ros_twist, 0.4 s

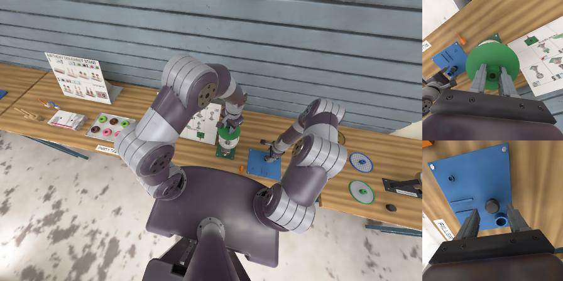R 395 -280 831, -1 0 -100, 100 0 -1, 60. L 388 8 1075, 0 0 -100, 63 78 0, 29. Base. Camera 4 12 1686, 43 10 -90, 23 -97 0

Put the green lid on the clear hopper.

right_twist: {linear: {x: 0.000, y: 0.000, z: 0.000}, angular: {x: 0.00, y: 0.00, z: 0.00}}
right_gripper: {position: 0.060}
left_twist: {linear: {x: -0.002, y: -0.014, z: -0.042}, angular: {x: 0.00, y: 0.00, z: 0.00}}
left_gripper: {position: 0.020}
cmd_vel: {linear: {x: 0.000, y: 0.000}, angular: {z: 0.000}}
